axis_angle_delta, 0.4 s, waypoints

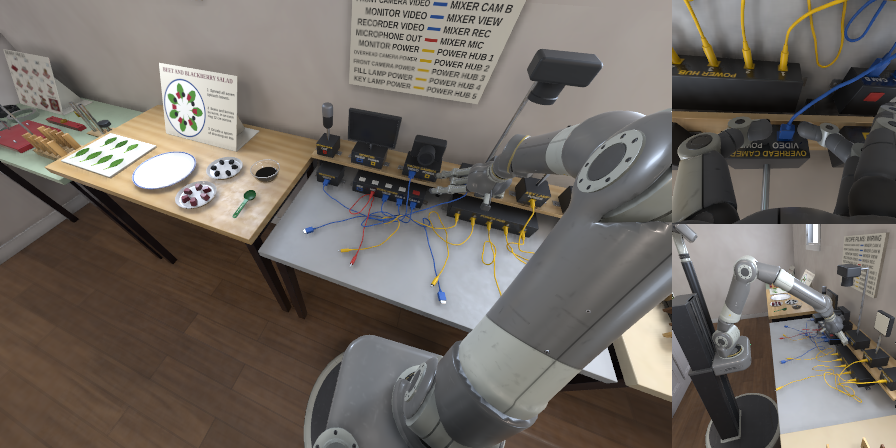R 711 -109 124, 47 3 -88, 4 100 5, 31, tips 0 -27 158, 30 121 160, 0 27 160, -30 118 163. Base. Head 16 52. Camera 13 176 701, 59 17 -79, 28 -96 0

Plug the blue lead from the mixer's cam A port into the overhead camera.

position: -5.2 0.9 0.7; rotation: 0.16 -0.61 0.77 1.0; gripper: 2.8; thumb: 0.0 0.0 -0.1; index: 0.0 0.4 -0.3; middle: 0.0 -0.3 0.0; ring: 0.0 0.7 -0.7
base: 0.0 0.0 0.1
head: 0.1 0.0
